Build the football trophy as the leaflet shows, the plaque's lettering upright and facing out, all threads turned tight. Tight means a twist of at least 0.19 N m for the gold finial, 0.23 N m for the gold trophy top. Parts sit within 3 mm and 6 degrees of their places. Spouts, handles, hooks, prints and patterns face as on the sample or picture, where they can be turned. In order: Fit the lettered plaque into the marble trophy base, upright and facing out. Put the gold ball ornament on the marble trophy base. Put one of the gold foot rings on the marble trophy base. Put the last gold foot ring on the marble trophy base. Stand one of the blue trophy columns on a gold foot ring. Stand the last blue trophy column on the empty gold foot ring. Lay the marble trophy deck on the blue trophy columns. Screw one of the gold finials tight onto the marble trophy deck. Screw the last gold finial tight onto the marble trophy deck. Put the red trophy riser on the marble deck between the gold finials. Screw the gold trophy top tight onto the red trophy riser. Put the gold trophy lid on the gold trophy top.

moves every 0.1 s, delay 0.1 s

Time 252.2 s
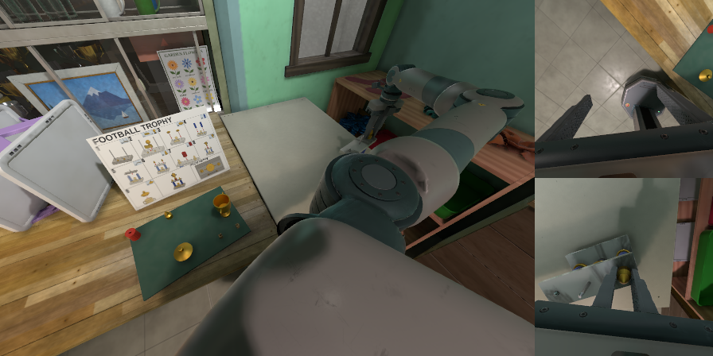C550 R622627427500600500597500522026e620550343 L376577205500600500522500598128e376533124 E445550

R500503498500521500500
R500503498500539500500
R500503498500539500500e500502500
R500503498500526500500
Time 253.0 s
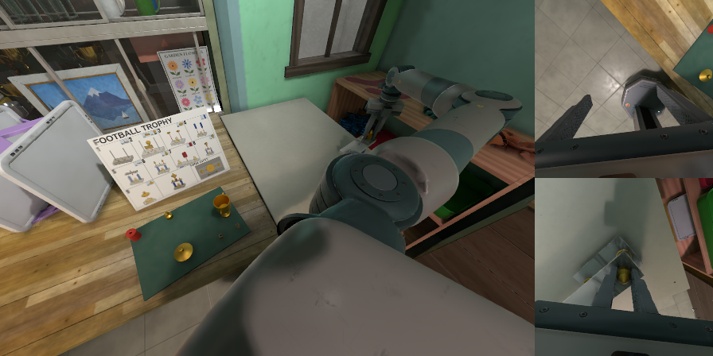C550 R622628427500600500599500484026e620551343 L376578205500600500521500598128e376533124 E445550

R500503498500521500500
R500503498500539500500
R500503498500539500500
hold
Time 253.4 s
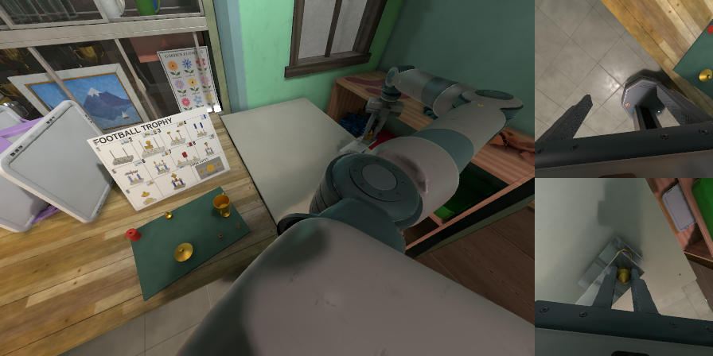C550 R622628427500600500593500462026e620551343 L376578205500600500522500598128e376533124 E445550

hold
R500503498500504500500
hold
hold
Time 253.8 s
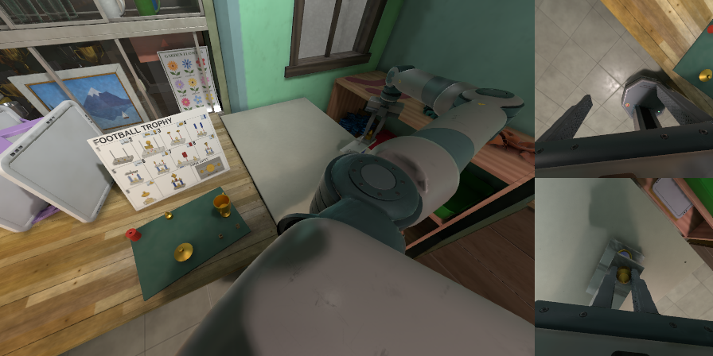C550 R622628427500600500586500449026e620550343 L376578205500600500522500598128e376533124 E445550

hold
R500503498500521500500e500504501
R500503498500538500500
R500503498500539500500
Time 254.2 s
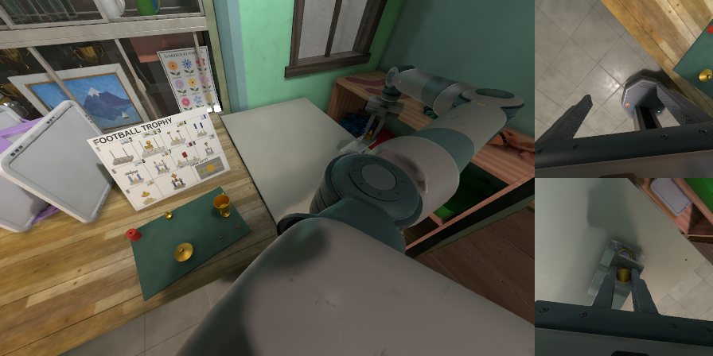C550 R622628427500600500581500441026e620550343 L376578205500600500522500598128e376533124 E445550

hold
hold
R500503498500504500500
hold
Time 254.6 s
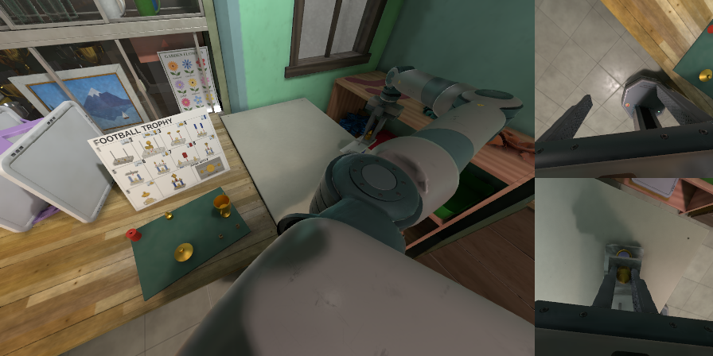C550 R622628427500600500561500420026e620550343 L376578205500600500522500598128e376533124 E445550

hold
hold
R500503498500521500500e500503501
R500503498500539500500
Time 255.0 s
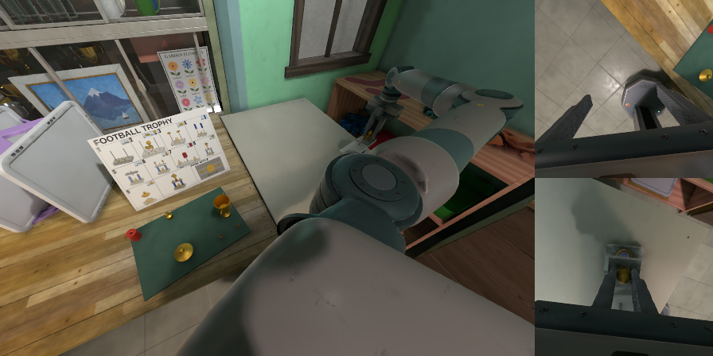C550 R622628427500600500560500420026e620550343 L376578205500600500522500598128e376533124 E445550

R500503498500539500500
R500503498500526500500
hold
hold
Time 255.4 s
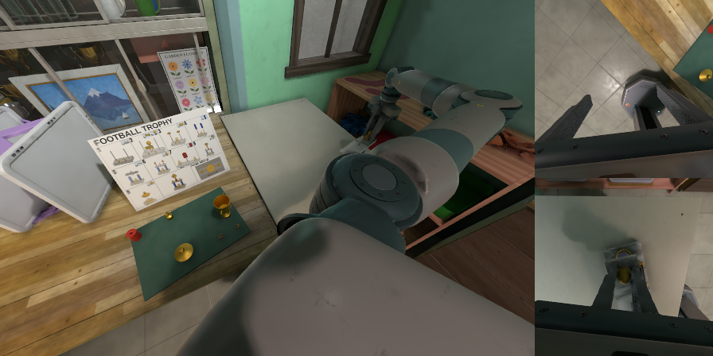C550 R622628427500600500528500404026e620551343 L376578205500600500522500598128e376534124 E445550

hold
hold
R500502498500521500500e500503501
R500502498500538500500
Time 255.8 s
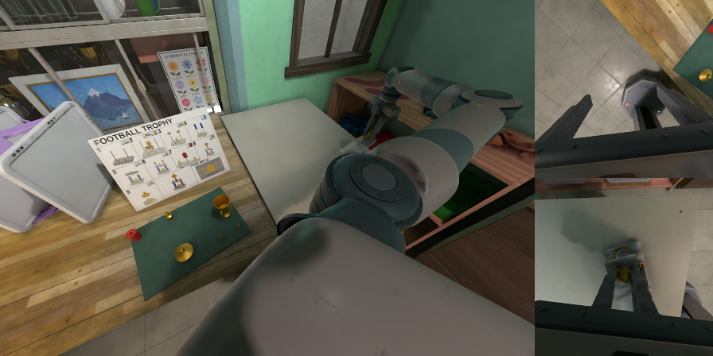C550 R622628427500600500525500403026e620551343 L376578205500600500522500598128e376534124 E445550

R500502498500539500500
hold
hold
R500502498500504500500
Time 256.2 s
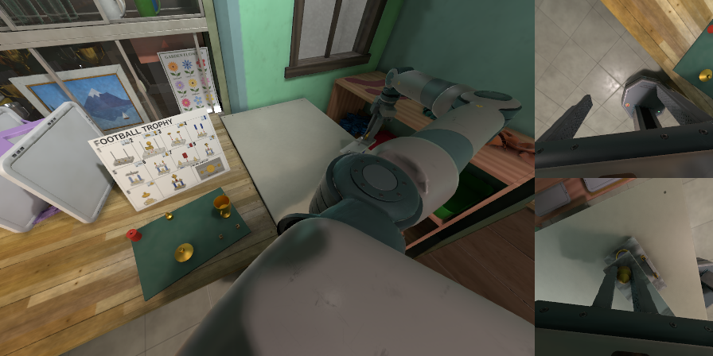C550 R622629427500600500490500401026e620551343 L376579205500600500522500598128e376534123 E445550

hold
hold
hold
R500502498500521500500
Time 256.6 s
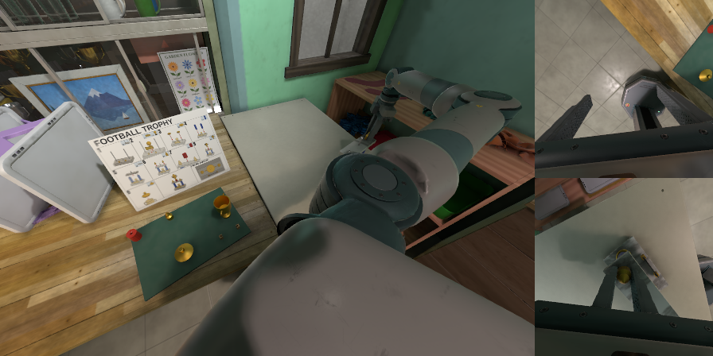C550 R622629427500600500487500401026e620551343 L376579205500600500522500598128e376534123 E445550

R500502498500539500500
R500502498500539500500e500500500
hold
hold
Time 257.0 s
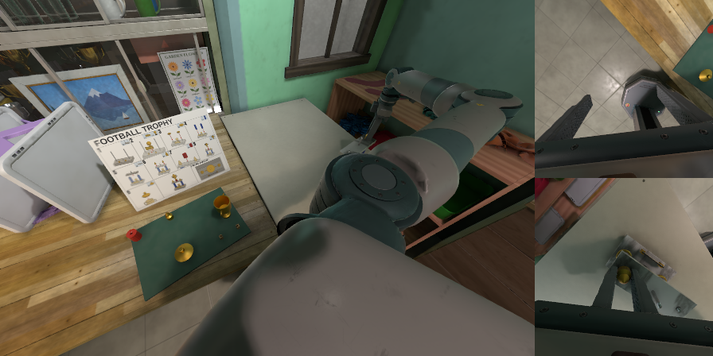C550 R622629427500600500460500408026e620550343 L376579205500600500521500598128e376534123 E445550

R500502498500504500500
hold
hold
hold
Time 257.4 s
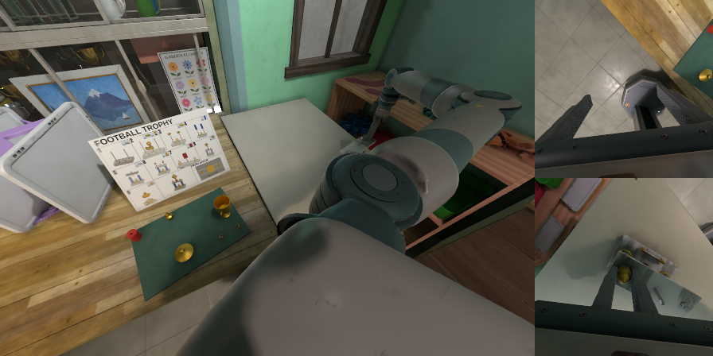C550 R622629427500600500451500413026e620551343 L376579205500600500522500598128e376534123 E445550

R500502498500521500500
R500502498500539500500e500502501
R500502498500539500500
hold
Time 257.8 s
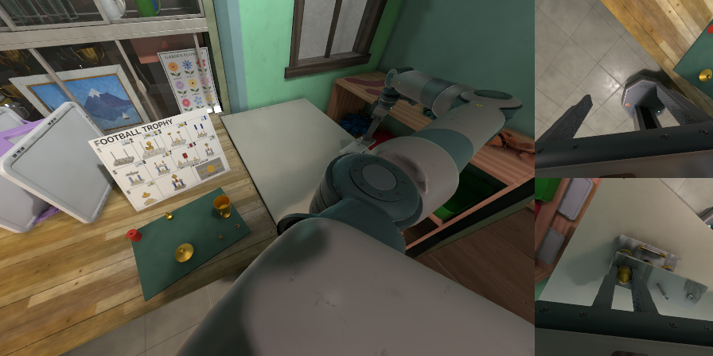C550 R622629427500600500433500426026e620551343 L376579205500600500521500598128e376534123 E445550

hold
R500502498500504500500
hold
hold
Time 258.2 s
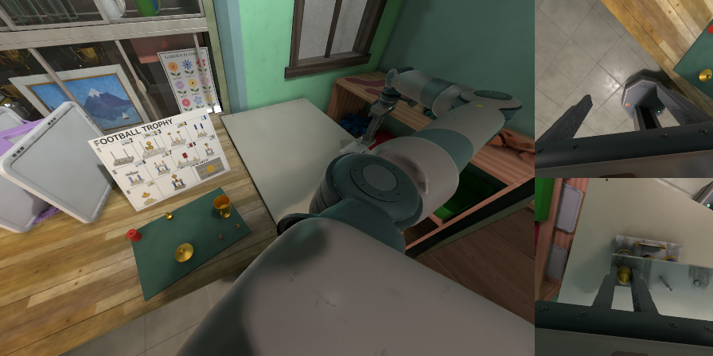C550 R622629427500600500422500437026e620551343 L376579205500600500521500598128e376534123 E445550

hold
R500502498500521500500
R500502498500539500500
R500502498500539500500
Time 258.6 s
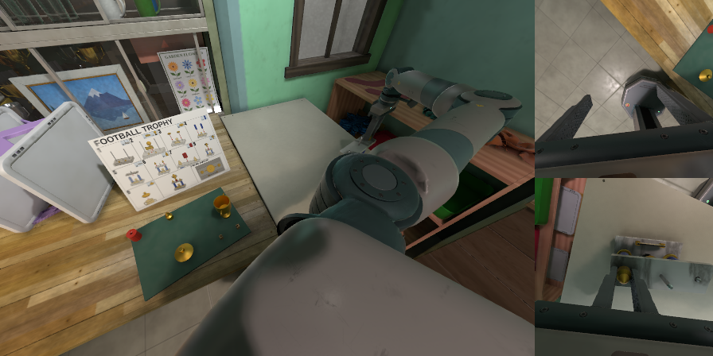C550 R622629427500600500417500445026e620551343 L376579205500600500522500598128e376534123 E445550

hold
R500502498500511500500
hold
hold
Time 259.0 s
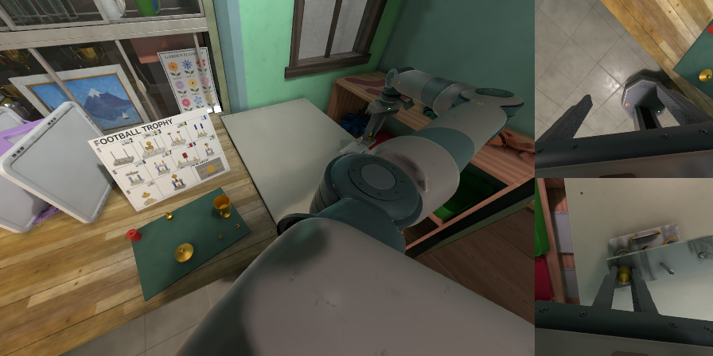C550 R622629427500600500405500470026e620550343 L376579205500600500522500598128e376534123 E445550

hold
R500500498
R500499498500500500511
hold
R500498499
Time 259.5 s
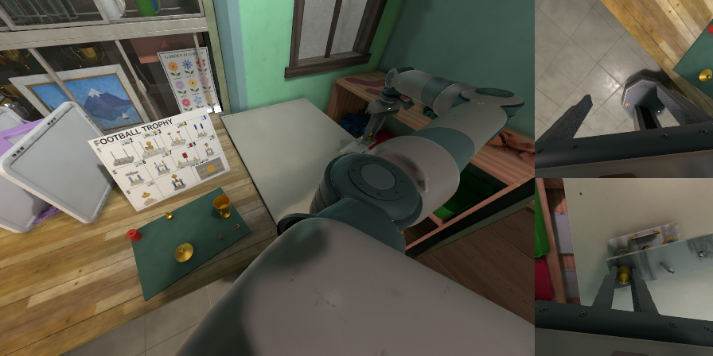C550 R622629427500600500404500471037e620550343 L376579205500600500522500598128e376534123 E445550

hold
R500498499500497500500e499504501
R500498499500482500500e500504498
R500499499500464500500
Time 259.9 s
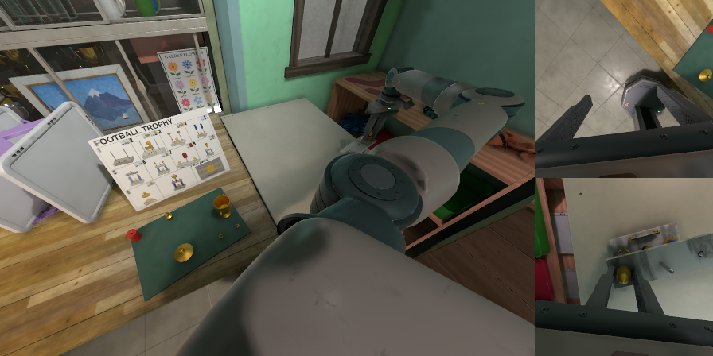C550 R622629427500600500404500471037e620550343 L376579205500600500521500598128e376534123 E445550

R500499498500448500500
R500498498500438500500e500500500
R500498499501433500500
R501499498500431500500e500503500
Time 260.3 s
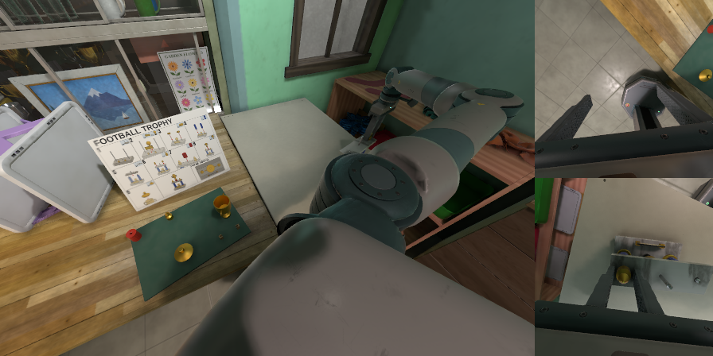C550 R622629427500600500421500439037e620550343 L376579205500600500521500598128e376534123 E445550

R500499499500431500500
R500499498500431500500
R500499499500431500500e500502499
R500499499500431501500
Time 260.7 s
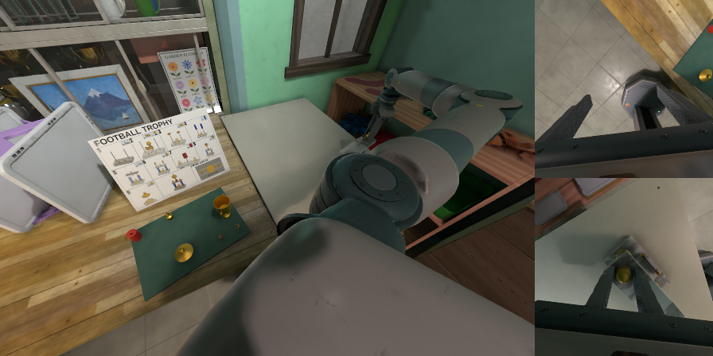C550 R622629427500600500481500402037e620551343 L376579205500600500522500598128e376534123 E445550

R500499499500434501500
R500498499500441500500e500502499
R501499499501458500500
R501499498
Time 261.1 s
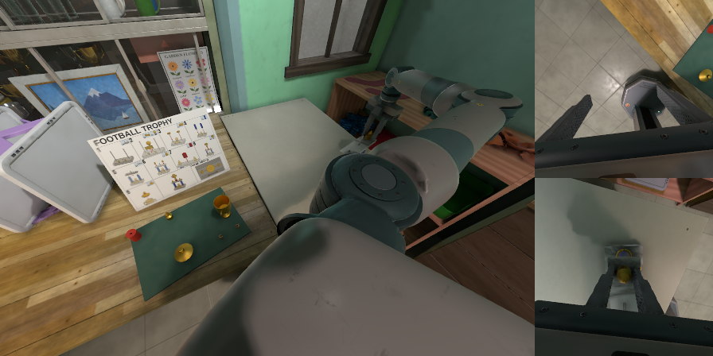C550 R621628427500600499551500414037e620550343 L376578205500600500522500598128e376534123 E445550

hold
hold
R500499499500499500500
hold
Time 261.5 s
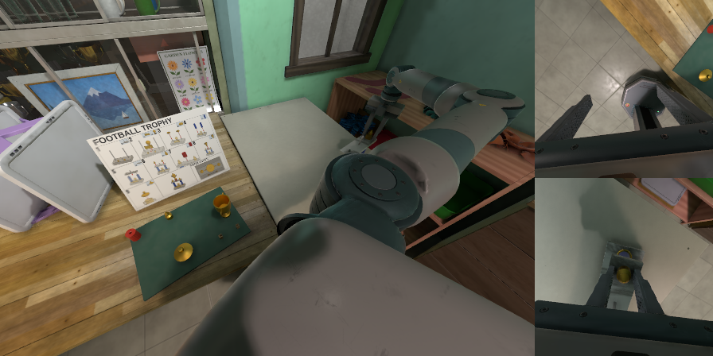C550 R622628427500600500573500431037e621550342 L376577205500600500522500598128e376533123 E445550

hold
R500499498500500500463
hold
hold
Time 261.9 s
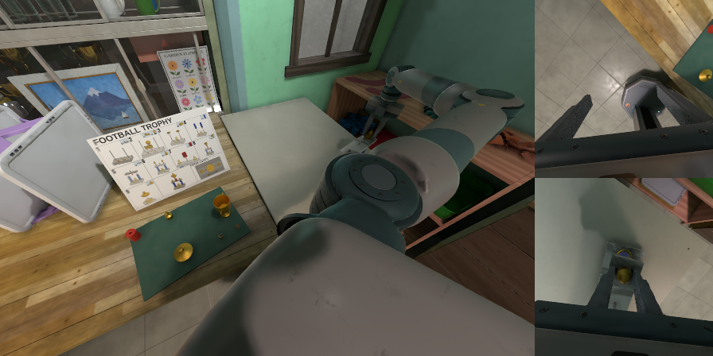C550 R622628427500600500573500432026e620550342 L376578205500600500522500598128e376533123 E445550

R500498498
hold
R500500498
R500502498500503500500
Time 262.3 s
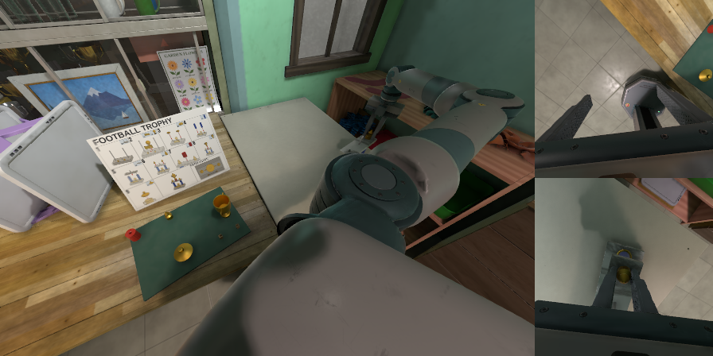C550 R622628427500600500573500432026e620550342 L376578205500600500522500598128e376533123 E445550

R500502498500521500500
R500502498500539500500e500501499
R500502498500538500500
R500502498500526500500
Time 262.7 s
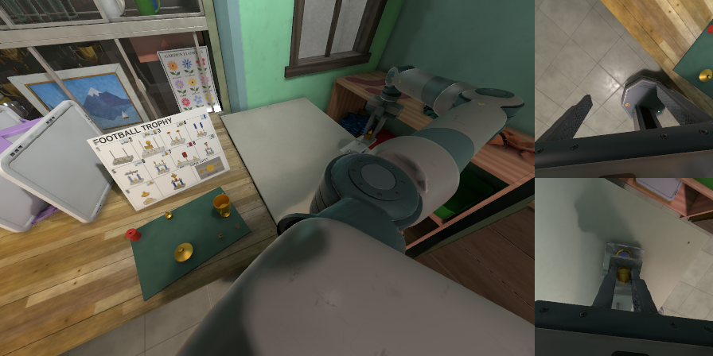C550 R622628427500600500566500425026e620550343 L376578205500600500521500598128e376533123 E445550

hold
hold
hold
hold
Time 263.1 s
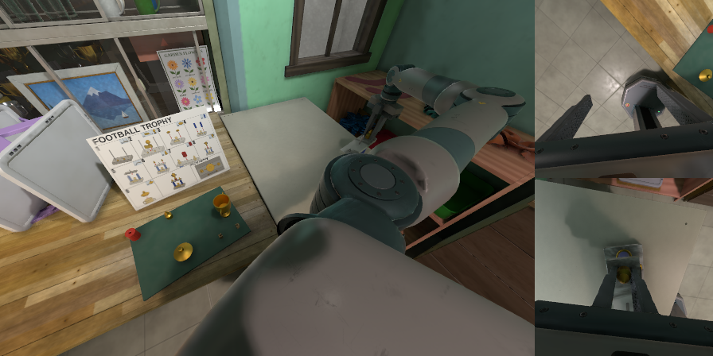C550 R622627427500600500543500410026e620549343 L376577205500600500522500598128e376533124 E445550

hold
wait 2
R500502498500521500500
R500502498500539500500
R500502498500540500500e500501499
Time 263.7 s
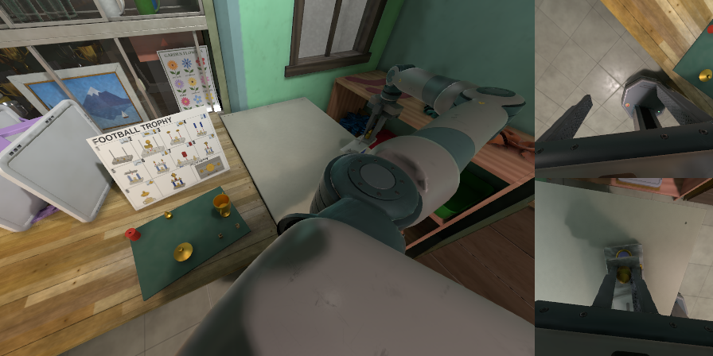C550 R622627427500600500539500408026e620549343 L376577205500600500522500598128e376533124 E445550

hold
hold
hold
hold
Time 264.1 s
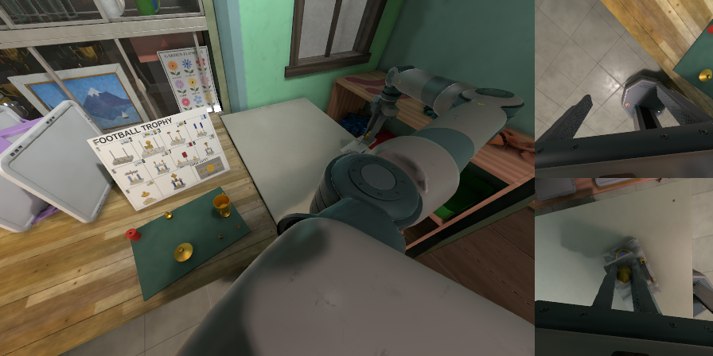C550 R622628427500600500507500400026e620550343 L376578205500600500522500598128e376533123 E445550

hold
R500502498500510500500
R500502498500518500500
R500502498500518500500
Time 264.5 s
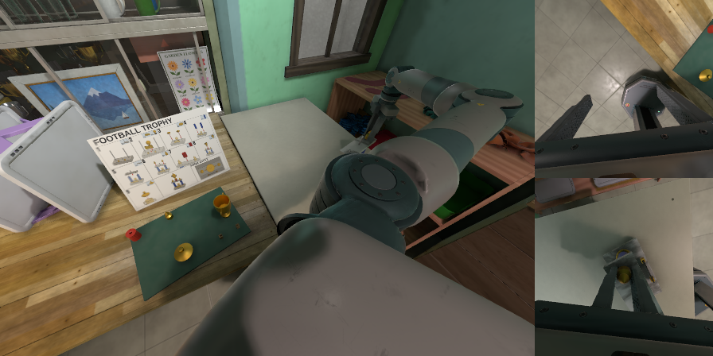C550 R622628427500600500504500400026e620550343 L376578205500600500521500598128e376533124 E445550

hold
R500502498500506500500
hold
hold
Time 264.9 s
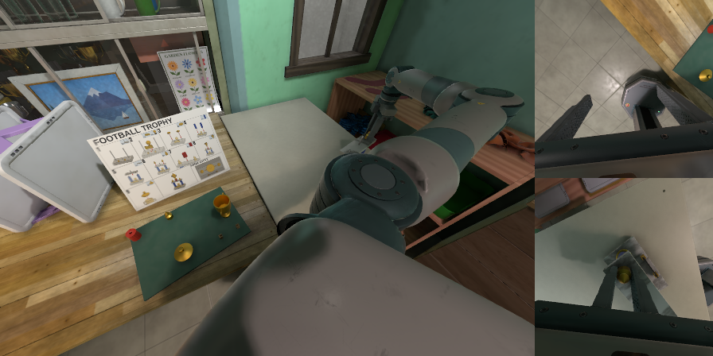C550 R622628427500600500489500401026e620550343 L376578205500600500522500598128e376533124 E445550

hold
R500502498500521500500
R500502498500539500500e500501500
R500502498500540500500
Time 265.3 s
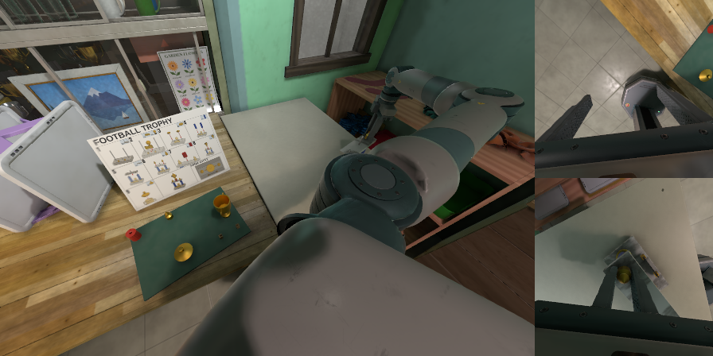C550 R622628427500600500485500401026e620550343 L376578205500600500522500598128e376533124 E445550

hold
hold
hold
hold
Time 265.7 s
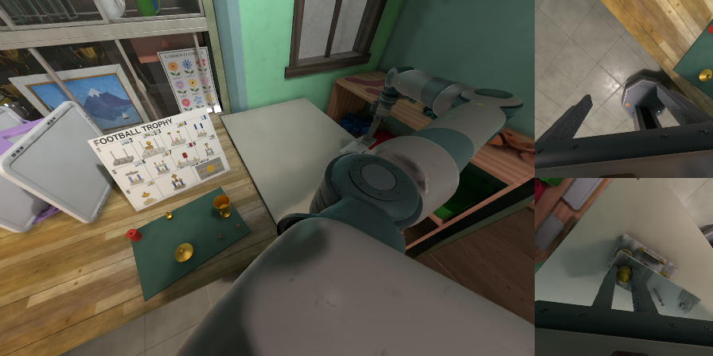C550 R622629427500600500453500412026e620550343 L376579205500600500522500598128e376534123 E445550

hold
R500502498500510500500
R500502498500518500500
R500502498500518500500
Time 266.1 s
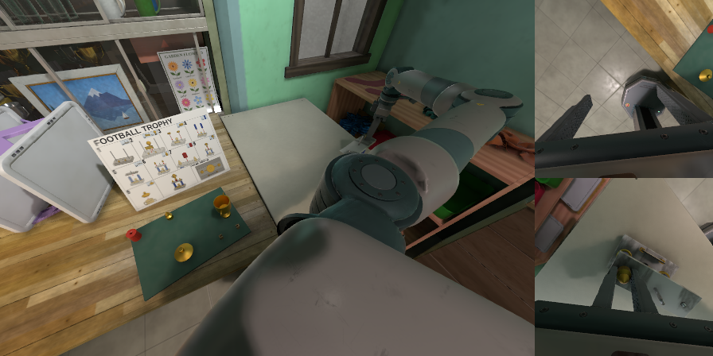C550 R622629427500600500450500413026e620550343 L376579205500600500522500598128e376534123 E445550

R500502498500512500500
hold
hold
hold
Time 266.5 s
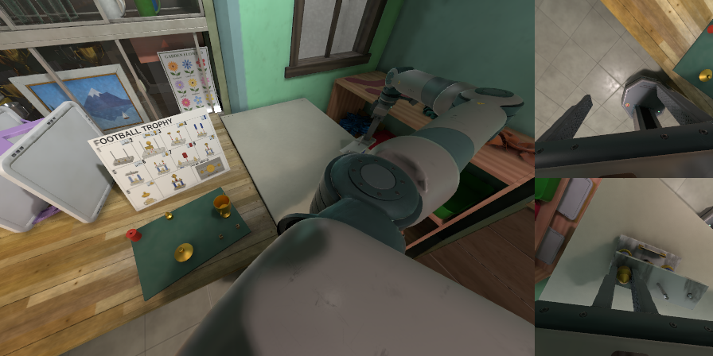C550 R622629427500600500438500422026e620550343 L376579205500600500521500598128e376534123 E445550

hold
R500502498500522500500e501503498
R500502498500539500500
R500502498500540500500
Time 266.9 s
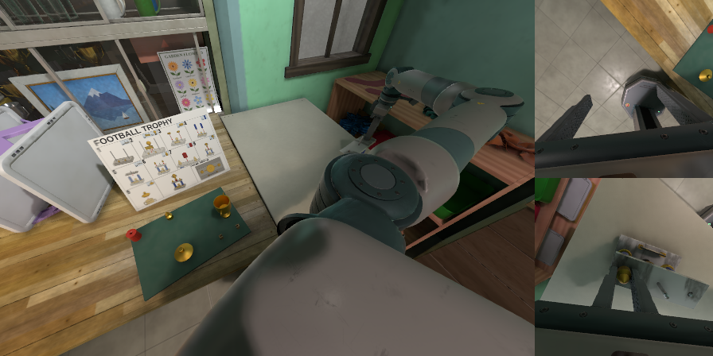C550 R622628427500600500435500424026e620550343 L376578205500600500522500598128e376534123 E445550

hold
hold
hold
R500502498500502500500
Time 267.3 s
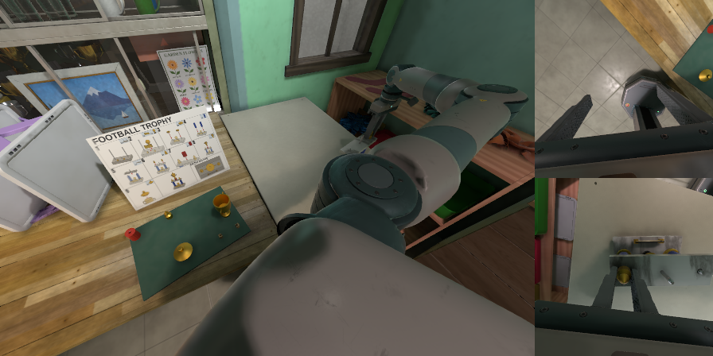C550 R622627427500600500413500450026e620548343 L376577205500600500522500598128e376533124 E445550

hold
hold
R500500498
R500499498500500500511
hold
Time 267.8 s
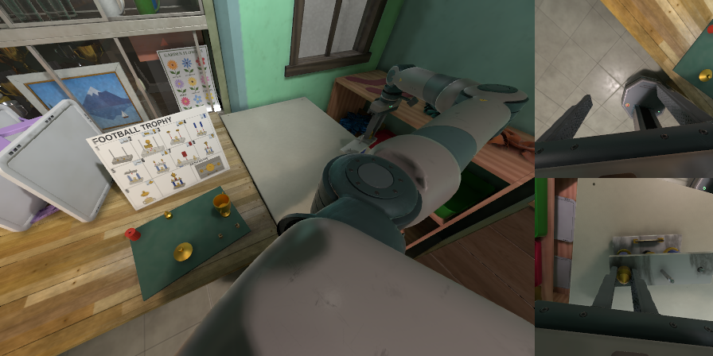C550 R622627427500600500412500452026e620548343 L376577205500600500522500598128e376533124 E445550

hold
hold
R500498498500497500500
R500498499500482500500
R500498499500464500500e500503500 Le499500500
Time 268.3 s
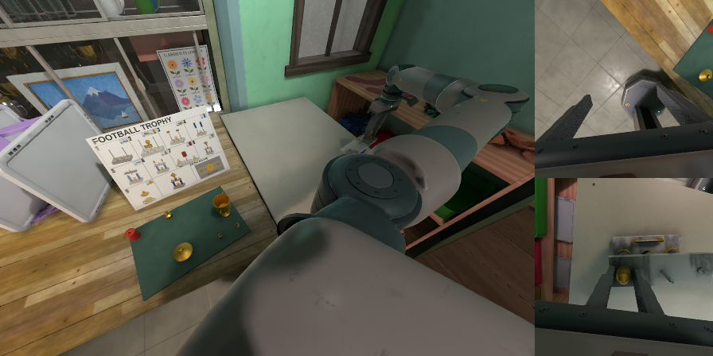C550 R622627427500600500413500452037e620548343 L376576205500600500522500598128e376533123 E445550

R500498499500448500500
R500499499500439500500
R501499498500434500500e500502499
R501499498501432500500
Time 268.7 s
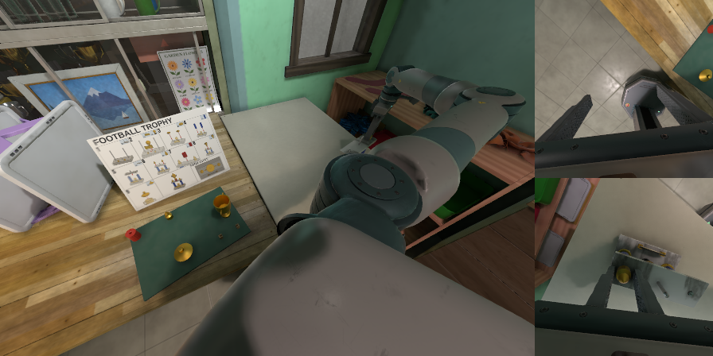C550 R622628427500600500442500418037e620549343 L376578205500600500521500598128e376534123 E445550

R500499498501431500500e501503500
R500499498500430500500
R500499498500430500500e500502500
R500499499500431500500
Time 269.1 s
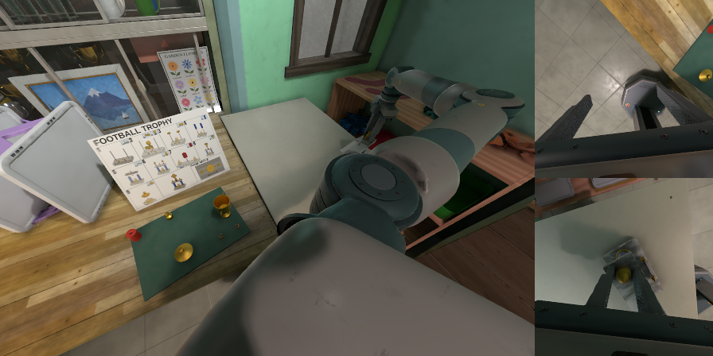C550 R622629427500600500511500401037e620550342 L376578205500600500521500598128e376534123 E445550

R500499499500435500500e500504499
R501498499500441500500 Le501497499
R501498498500458500500
hold
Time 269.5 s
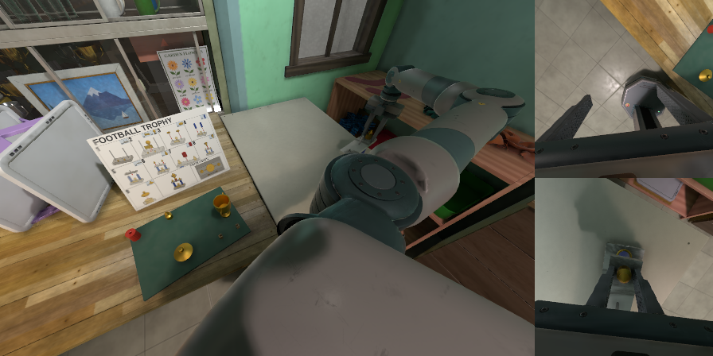C550 R621628427500600500573500431037e620550342 L376577205500600500522500598128e376534124 E445550

hold
R500499499
hold
hold
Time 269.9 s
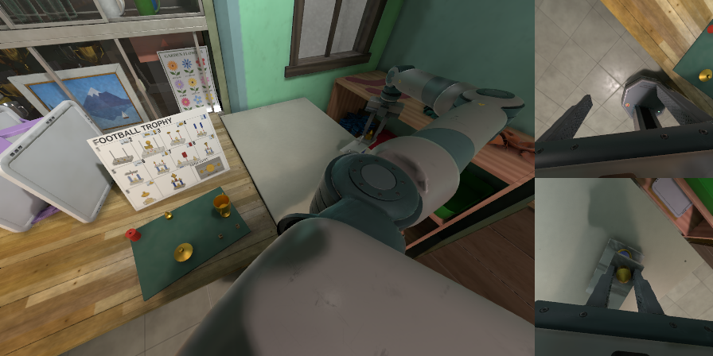C550 R622628427500600500585500448037e620550342 L376578205500600500522500598128e376533123 E445550

R500499499500500500463
hold
hold
hold
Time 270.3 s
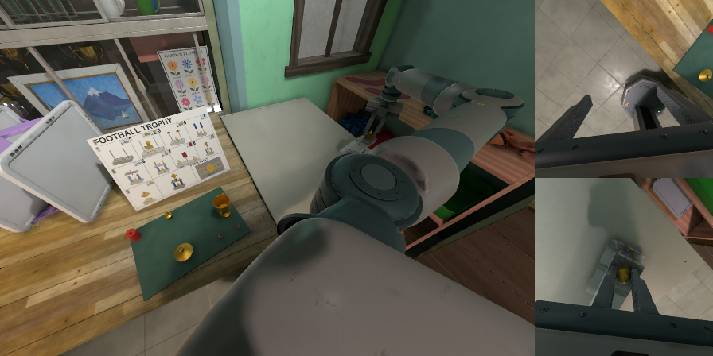C550 R622628427500600500585500448026e620550343 L376578205500600500521500598128e376533123 E445550

hold
R500500498
R500502498500503500500
R500502498500521500500
R500502498500538500500e500502499
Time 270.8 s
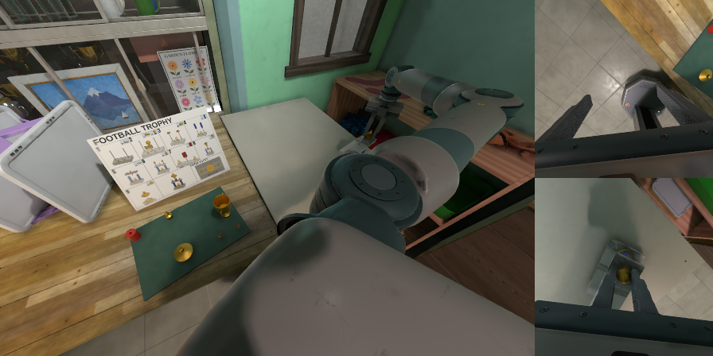C550 R622628427500600500585500447026e620550343 L376578205500600500521500598128e376533123 E445550

R500502498500538500500
hold
hold
hold
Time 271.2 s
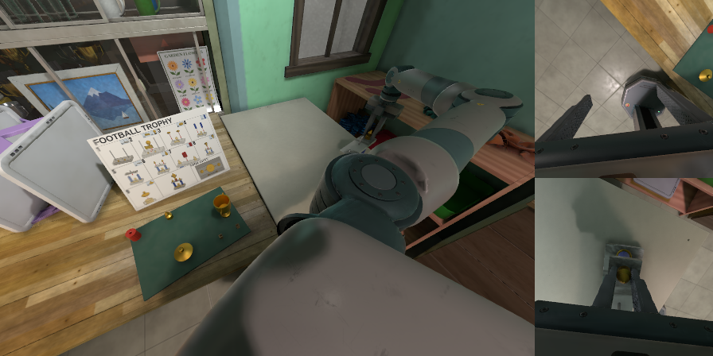C550 R622628427500600500562500422026e620550343 L376578205500600500522500598128e376533124 E445550

hold
hold
R500502498500510500500
R500502498500518500500
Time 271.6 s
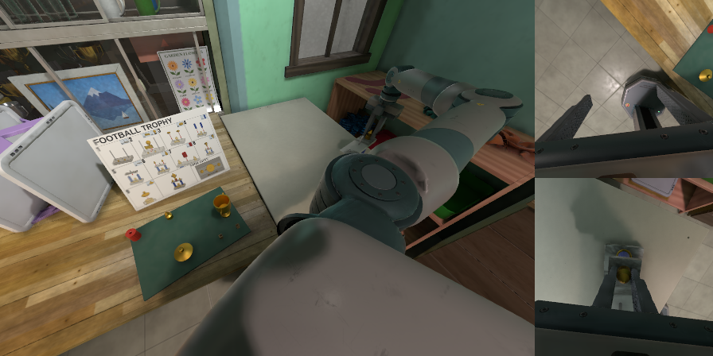C550 R622628427500600500561500420026e620550343 L376578205500600500522500598128e376533124 E445550

R500502498500519500500
hold
hold
hold
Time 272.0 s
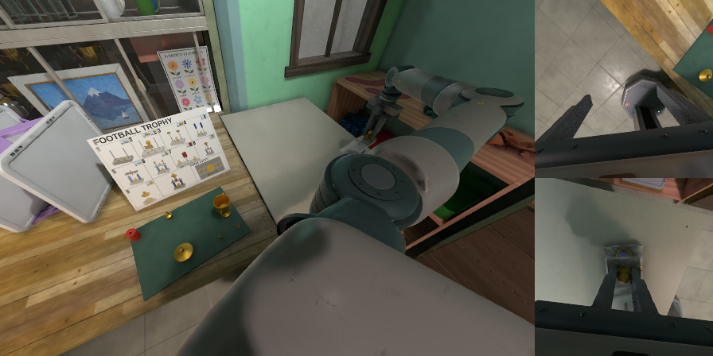C550 R622628427500600500547500412026e620550343 L376578205500600500522500598128e376533124 E445550

hold
hold
R500502498500521500500
R500502498500539500500e501502497
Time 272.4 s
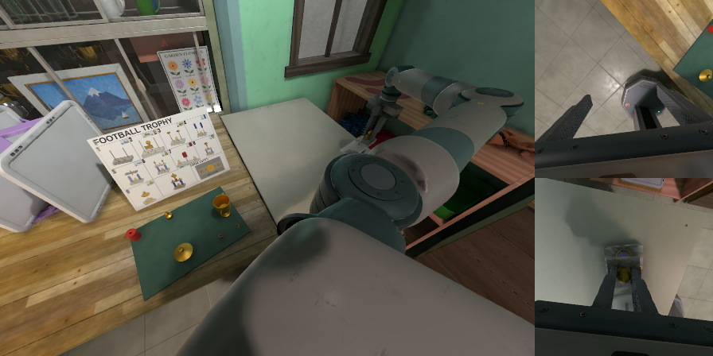C550 R622628427500600500545500411026e620550343 L376578205500600500522500598128e376533124 E445550

R500502498500540500500
hold
hold
hold
